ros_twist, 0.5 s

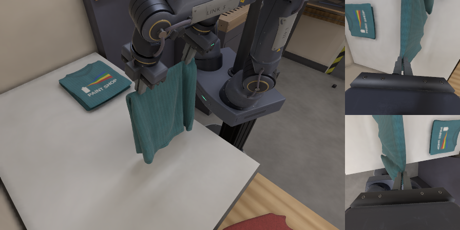R 311 121 390, 13 -28 -95, 40 -86 31, 4. L 489 203 390, 13 -28 -95, -40 86 -31, 4. Base. Camera 564 627 756, -25 -61 -75, -93 37 0

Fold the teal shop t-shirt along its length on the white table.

right_twist: {linear: {x: 0.044, y: -0.095, z: 0.059}, angular: {x: -0.25, y: -0.11, z: 0.00}}
right_gripper: {position: 0.000}
left_twist: {linear: {x: 0.045, y: -0.094, z: 0.061}, angular: {x: -0.25, y: -0.13, z: 0.00}}
left_gripper: {position: 0.000}
cmd_vel: {linear: {x: 0.000, y: 0.000}, angular: {z: 0.000}}
